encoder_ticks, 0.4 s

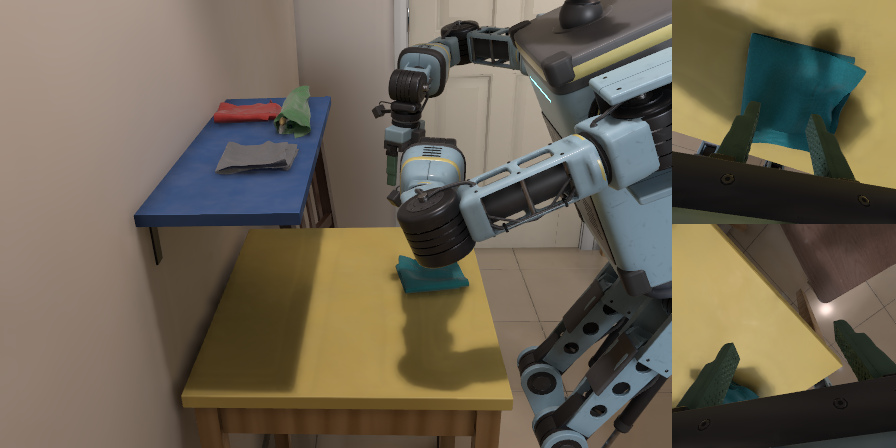R joints 110 61 -96 128 -101 82 -82, 399 -259 140, 6 0 -100, -50 -87 -3, 92. L joints 92 14 -92 113 66 -93 109, 346 -4 69, 3 1 -100, 16 -99 0, 45. Torso joints 429. Base. Camera 435 1187 715, 8 -90 -44, -100 -6 -5
3302,2746,953,3508,901,2984,1113,92,3094,2205,1005,3338,2795,991,3286,45,429,0,0,2048

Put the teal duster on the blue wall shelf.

3302,2746,953,3508,901,2984,1113,92,3066,2268,972,3378,2737,1018,3274,49,429,0,0,2048
